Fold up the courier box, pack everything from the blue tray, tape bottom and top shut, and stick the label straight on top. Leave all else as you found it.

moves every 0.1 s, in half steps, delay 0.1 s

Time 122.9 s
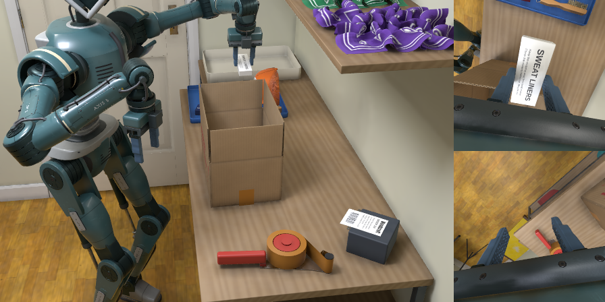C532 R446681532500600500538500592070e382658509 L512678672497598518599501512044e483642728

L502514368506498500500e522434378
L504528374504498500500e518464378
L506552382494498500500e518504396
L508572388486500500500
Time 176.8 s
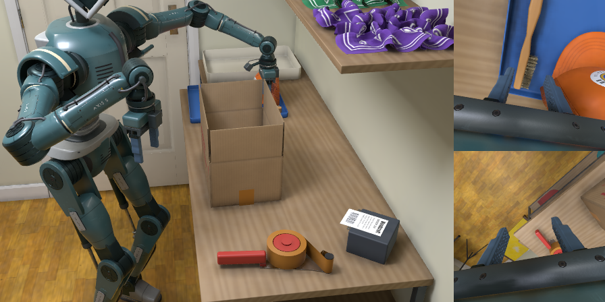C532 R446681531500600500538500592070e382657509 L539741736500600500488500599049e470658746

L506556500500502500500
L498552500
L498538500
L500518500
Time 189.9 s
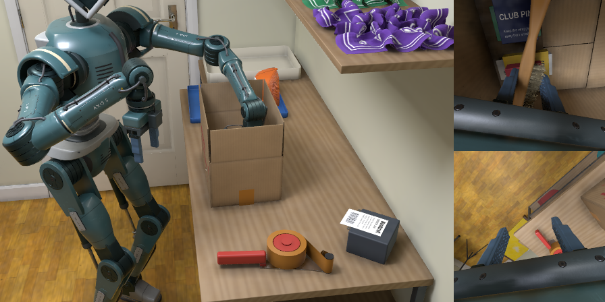C532 R446681532500600500538500592070e382657509 L517740601500600500520500598035e489664667

hold
hold
hold
hold
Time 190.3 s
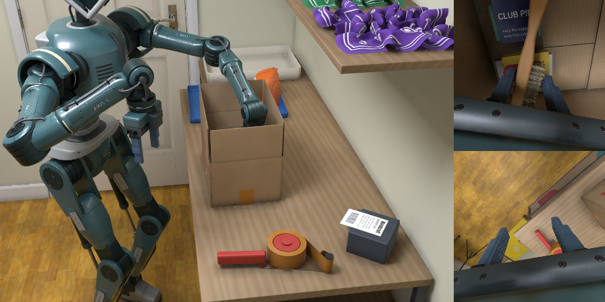C532 R446681531500600500538500592070e382657509 L518741601500600500520500598045e489664667

hold
L500490500
L500446500500502500500
L500396500
Re500498500 L498372506500502500500e510426524
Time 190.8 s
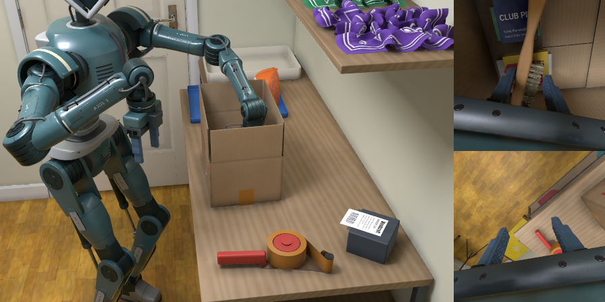C532 R446681531500600500538500592070e382657509 L517737601500600500521500598045e489662668

L496374520e509424534
L495388546
L493404572
L492416592
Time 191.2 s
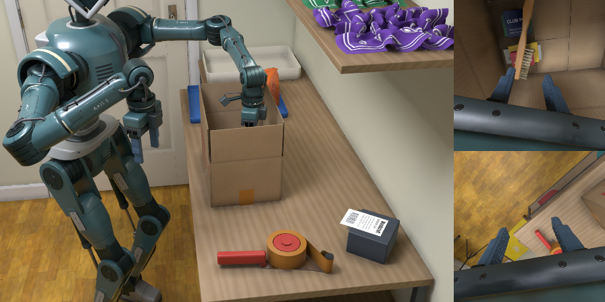C532 R446681531500600500538500592070e382657509 L516709608500600499521500598045e492645681

L488420602
L488424608e490458606
L488430610502500500500e482462604
L490442614e476476604
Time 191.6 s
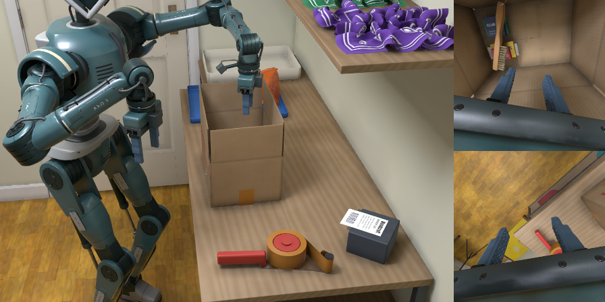C532 R446681531500600500538500592070e381657509 L513692629500600499521501598045e490636703

L494456618502496500500e470490605
L500474624502494500500e462502609
L502488630500492502500e456512607
L504496634500492502500
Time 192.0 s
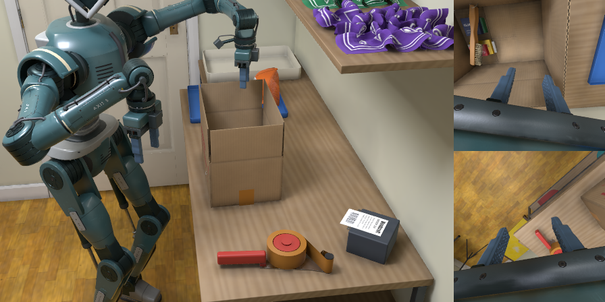C532 R446681531500600500538500592070e381657509 L512684654501600500519500598045e483636726

L506500634502490500500
L510504632502490498500
L516510630502490496500
L524516628502492488500
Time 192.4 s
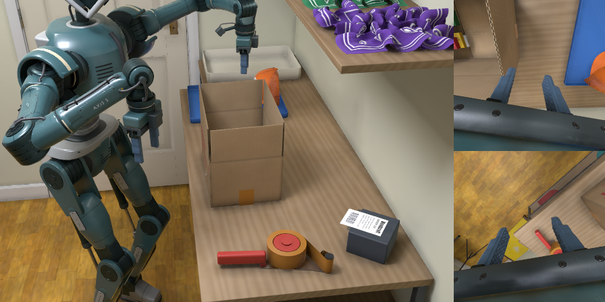C532 R446681531500600500538500592070e381657509 L514684681501600499512501599045e470643745

L532522625502492480500
L538526625502490476500
L540530625502490474500
L542530623502490474500
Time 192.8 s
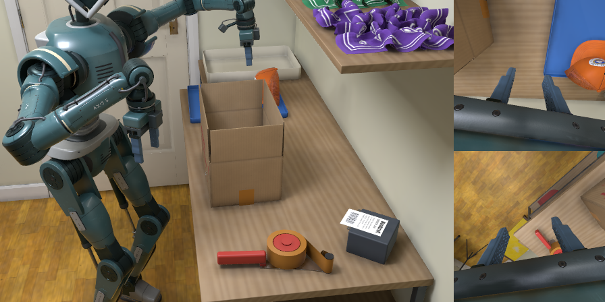C532 R446681531500600500538500592070e381657509 L519689704513599500506499600045e459649755

L542530623502490474500
L542528623500490474500e440528525
L540528623500490476500e446528519
L542528623500490476500e454526515
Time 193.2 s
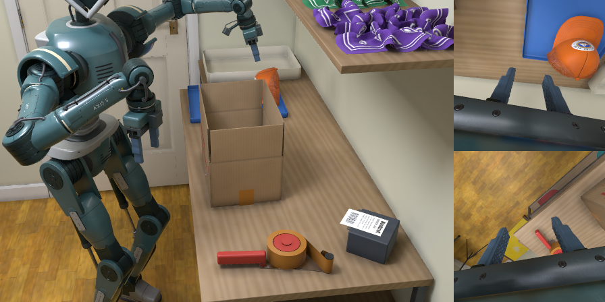C532 R446681531500600500538500592070e381657509 L528695730531595501499499600045e445655763

L542528623502492474500e464520511
L542530621502492474500
L544534617500492476500
L552552603500494484500
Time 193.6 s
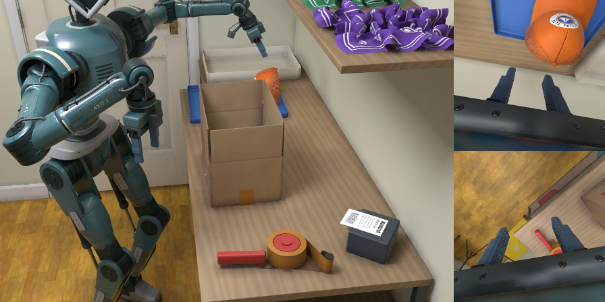C532 R446681531500600500538500592070e381657509 L538702759548587504492500600045e437659765

L556564585
L539544549
L516516516
hold
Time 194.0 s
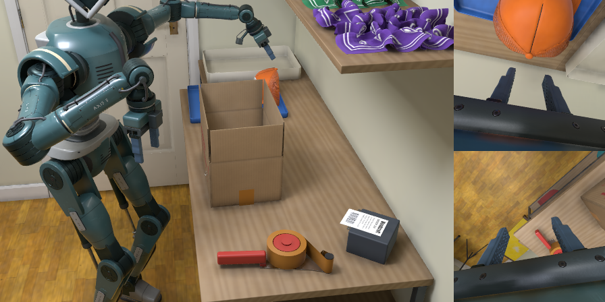C532 R446681532500600500538500592070e381657509 L546712774552585505490500599045e443657764

hold
hold
hold
L502500498
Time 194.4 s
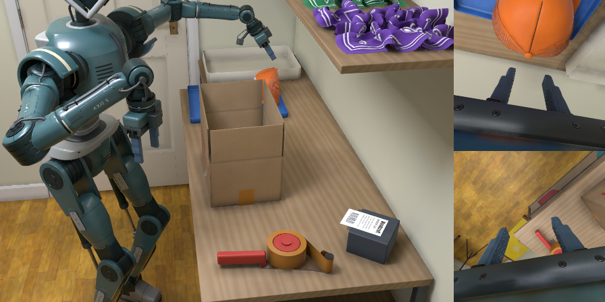C532 R446681531500600500538500592070e381657509 L546712774553585505490500599045e443657763

hold
L500500498
L500500498
hold
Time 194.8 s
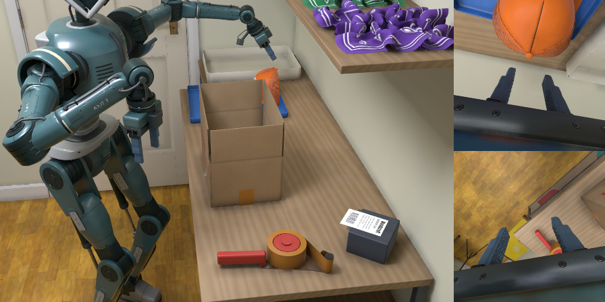C532 R446681531500600500538500592070e381657509 L546712774553585505490500599045e443657763

hold
L504506500500500500495
L524534498
L544560497500500500495
L540564499500500500495
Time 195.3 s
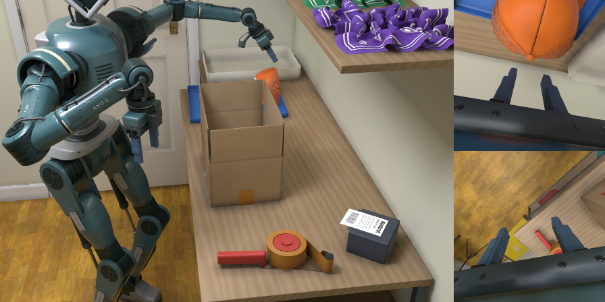C532 R446681531500600500538500592070e382657509 L550716773553585505490500599039e446656762

L522550500500500500495
L506538500
L500528500
L492518500
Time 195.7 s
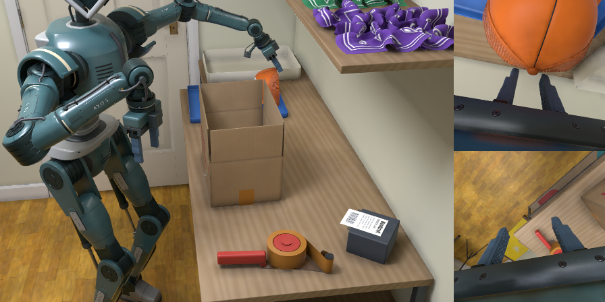C532 R446681531500600500538500592070e381657509 L554727773553585505490500599034e456655757

L488506498
L490500498
hold
hold
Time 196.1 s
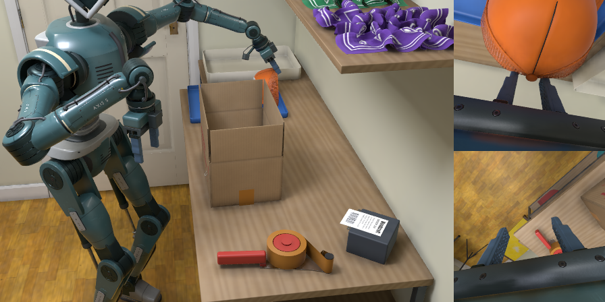C532 R446681531500600500538500592070e381657509 L552728773553585505490500599034e454655758

hold
hold
L498500502
hold
L498500502
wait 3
L500500500500500500494
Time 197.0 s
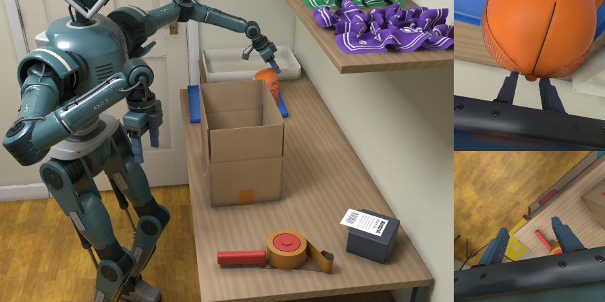C532 R446681531500600500538500592070e381657509 L552728773553585505490500599034e454655759

hold
L500502500500500500494
hold
L500502500500500500494
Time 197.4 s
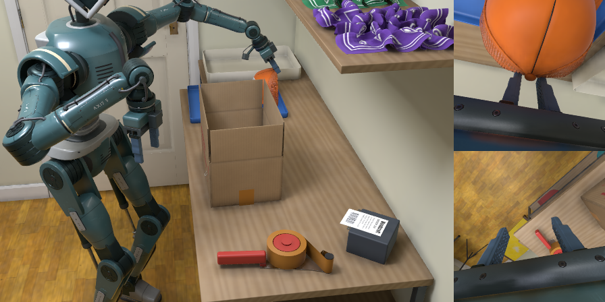C532 R446681531500600500538500592070e381657509 L552728773553585506490500599024e454655759

hold
L498500500500500500494
hold
L500500500500500500495
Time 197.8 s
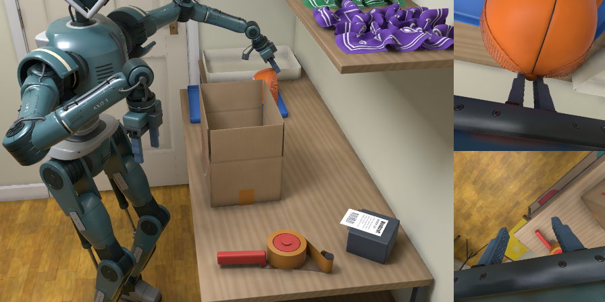C532 R446681531500600500538500592070e381657509 L552728773553585506490500599014e454655759

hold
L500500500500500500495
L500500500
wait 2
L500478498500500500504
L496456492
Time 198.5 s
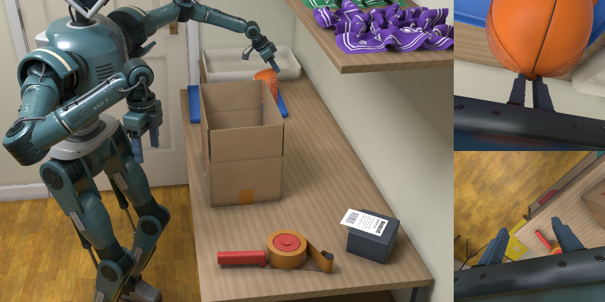C532 R446681531500600500538500592070e381657509 L552727773553585506490500599012e453655759

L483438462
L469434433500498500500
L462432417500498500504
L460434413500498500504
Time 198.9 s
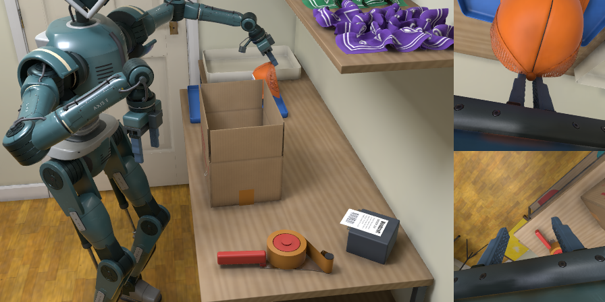C532 R446681531500600500538500592070e381657509 L547715764553585506489500599013e446656762

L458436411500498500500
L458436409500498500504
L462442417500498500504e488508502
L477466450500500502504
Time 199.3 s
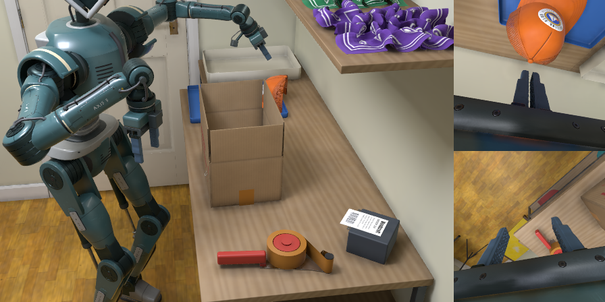C532 R446681531500600500538500592070e382657509 L539701745553584507488500599001e439657765

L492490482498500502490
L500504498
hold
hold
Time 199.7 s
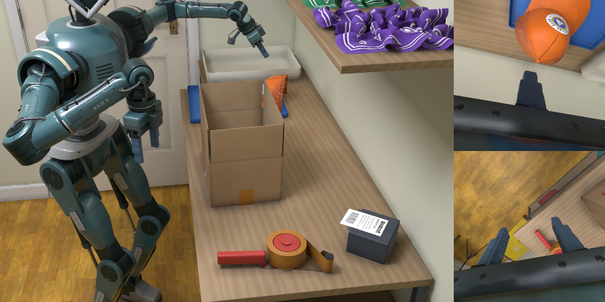C532 R446681532500600500538500592070e381657509 L537699741553585507487500599000e438658765

L528522517500516500534
L555546537500532500500
L569560547500540502500
L565554543500540500500
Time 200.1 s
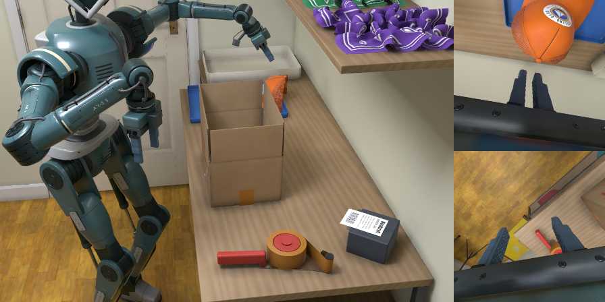C532 R446681532500600500538500592070e381657509 L546706747552585497505500600021e444656763

L543532527500526498500
hold
hold
hold
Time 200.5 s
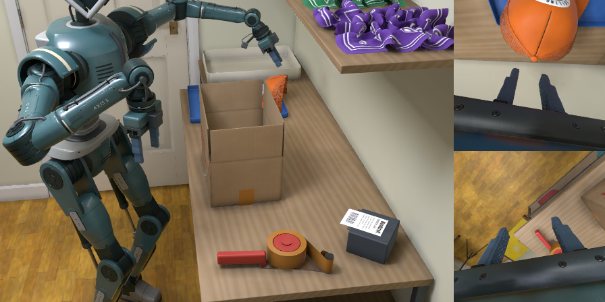C532 R446681531500600500538500592070e381657509 L551710751552585491516500599034e448655761

L530532499
L558562501
L558572499
L538560499500500500500
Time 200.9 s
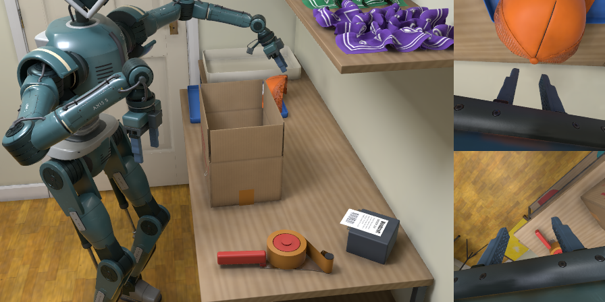C532 R446681531500600500538500592070e381657509 L560720751552585492516500599034e459654756

L518546502
L504536502
L494522502
L488508500
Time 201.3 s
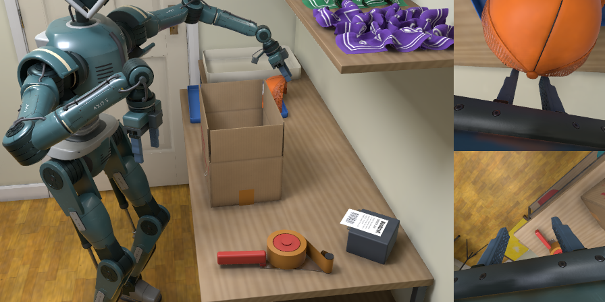C532 R446681531500600500538500592070e381657509 L562727751552585492516500599034e463655753

L490500502
L494500500
hold
hold
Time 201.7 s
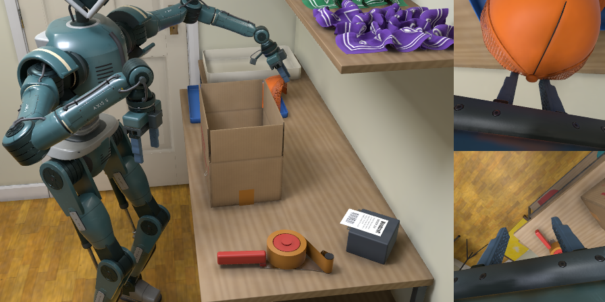C532 R446681531500600500538500592070e381657509 L561727751553585492516500599034e461655754

hold
hold
L500500502500500500494
hold
L500502500500500500494
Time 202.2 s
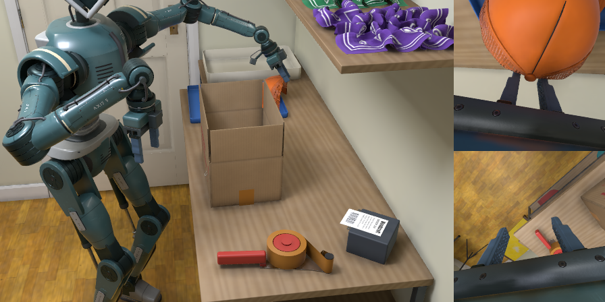C532 R446681531500600500538500592070e381657509 L561727751553585492517500599028e461655754

hold
L500502500500500502494
L500500500
L500500500498500500494
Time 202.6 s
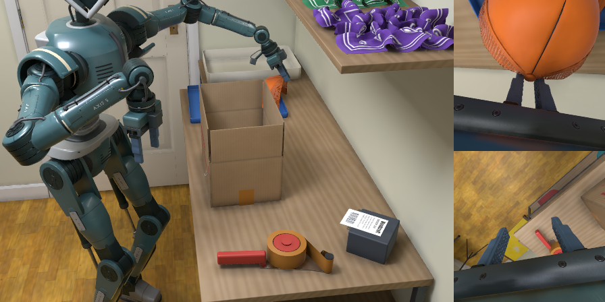C532 R446681531500600500538500592070e381657509 L561727751552585492517500599017e462655753

hold
L500500500500500500495
hold
L500502500500500500495
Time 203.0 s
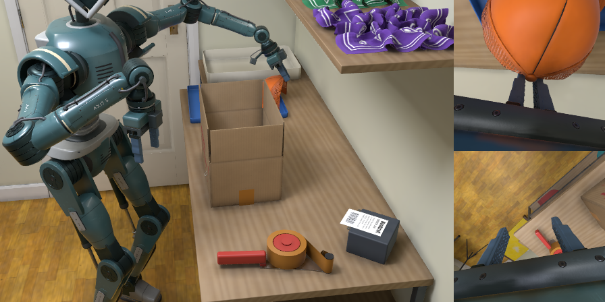C532 R446681531500600500538500592070e381657509 L561727751552585491517500599014e461655754

hold
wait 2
L500484500
L498466500500498500504
L494450498500496498500
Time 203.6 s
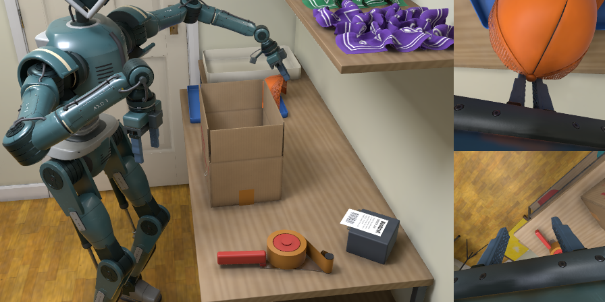C532 R446681532500600500538500592070e381657509 L560724752552585491516500599012e460655754

L486446494500492500500
L478444492500488500500
L476446490500488500504
L482466494500492500500
